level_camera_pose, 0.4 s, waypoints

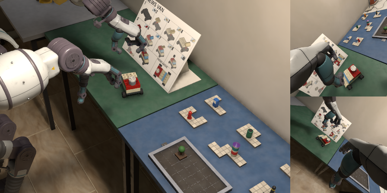R -153 857 967, 0 100 0, 75 0 66, 119, tips 21 -14 152, 30 130 154, 6 130 155. L -53 890 1251, 1 100 1, -100 1 -7, 36, tips 23 -19 140, 23 -97 142, 9 -54 93. Camera 1103, 1 67 74, 100 -2 0
R462714492500600500575500566119t500500500i500500500m500500500 L487722563501600501400501493036t500500500i500500500m500500500

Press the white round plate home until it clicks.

L486723563500600501400500493036t500501500i500501500
